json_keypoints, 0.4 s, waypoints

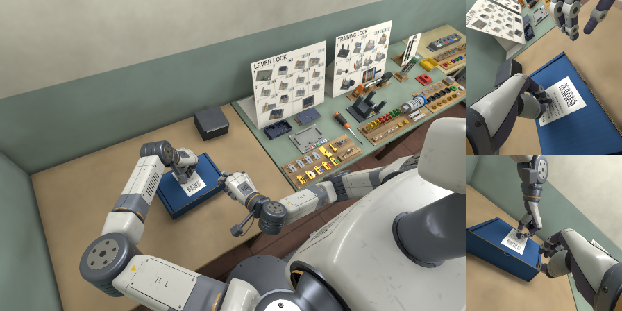R 420 31 143, 50 -1 -87, 87 -2 50, 16, tips 15 31 125, 23 62 125, 6 62 125, -10 40 66, -21 39 59. L 560 96 84, 0 10 -100, -6 99 10, 0, tips 14 -40 124, 24 -48 124, 6 -49 124, -10 -41 60, -22 -40 55. Base. Camera 170 309 934, 35 -40 -84, -61 -78 12
{"right": {"points": [360.3, 32.4, 246.7, 404.4, 31.9, 133.6, 435.9, 31.1, 151.7], "thumb": [14.9, 31.1, 124.7], "index": [23.4, 62.4, 125.5], "middle": [6.1, 62.3, 125.1], "ring": [-9.5, 40.0, 66.0], "little": [-20.9, 39.3, 59.2]}, "left": {"points": [559.9, 83.7, 203.1, 559.2, 105.6, 84.7, 560.4, 85.7, 82.7], "thumb": [14.4, -40.3, 123.7], "index": [23.7, -47.7, 124.5], "middle": [6.1, -49.1, 124.4], "ring": [-10.1, -41.4, 60.2], "little": [-21.6, -40.1, 54.7]}, "base": [0.0, 0.0, 0.000]}

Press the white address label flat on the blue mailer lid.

{"right": {"points": [360.6, 32.8, 246.5, 404.6, 32.2, 133.4, 436.3, 31.5, 151.6], "thumb": [14.7, 31.1, 124.7], "middle": [6.1, 61.8, 125.3], "ring": [-9.6, 39.9, 65.9], "little": [-20.7, 39.3, 59.2]}, "left": {"points": [507.6, 85.1, 197.5, 506.3, 107.3, 79.2, 507.4, 87.5, 77.1], "thumb": [14.6, -43.5, 122.7], "index": [24.5, -49.8, 125.3], "middle": [6.2, -49.2, 124.6], "ring": [-10.2, -41.4, 60.1], "little": [-20.7, -39.9, 54.6]}, "base": [0.1, 0.2, 0.000]}
